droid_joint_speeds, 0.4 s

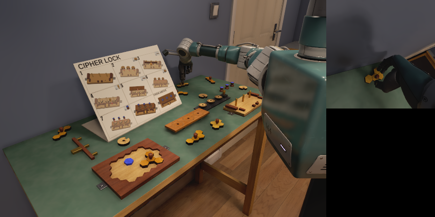R joints 124 106 -117 70 47 -75 64, 267 -801 44, 0 0 -100, -6 -100 0, 27, tips 15 26 124, 24 68 125, 6 68 125, -10 41 66, -21 39 59. Torso joints 640. Base. Camera 328 431 461, 4 -90 -44, -100 -3 -3

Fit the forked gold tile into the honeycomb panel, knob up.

[-0.03, 0.00, -0.09, -0.01, 0.03, 0.09, 0.06, 0.71, 0.000, 0.000, 0.000, 0.000, 0.000, 0.000, 0.000, 0.000, 0.000, 0.000, 0.000, 0.000, 0.000, 0.000, 0.000, 0.000, 0.000, 0.000, 0.000]
